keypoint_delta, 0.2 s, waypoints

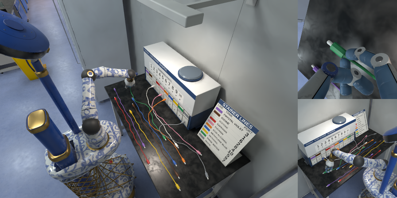R -217 994 1186, -19 86 47, 34 50 -80, 14, tips 0 28 100, 8 1 144, -9 1 144. Base. Camera 1892, -2 70 71, 100 3 0

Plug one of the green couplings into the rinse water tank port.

R525490458521501503511497508t500500500i485498492m514500492 B500500500
